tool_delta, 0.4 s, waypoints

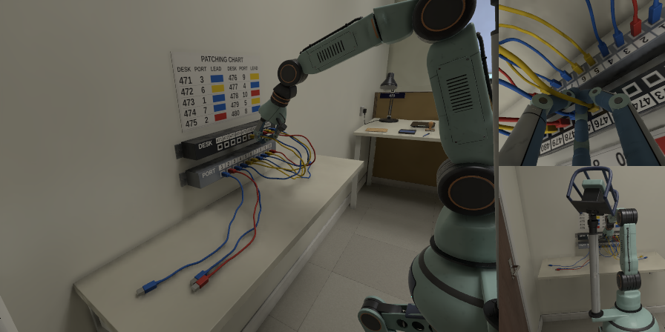R 27 207 873, -41 85 34, -87 -48 14, 0, tips 0 -11 147, 5 0 142, -5 2 146. Base. Camera 413, -2 33 94, 100 6 0

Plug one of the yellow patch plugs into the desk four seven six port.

R497507506499500500512t500502499i493499497m489525505 B500500500
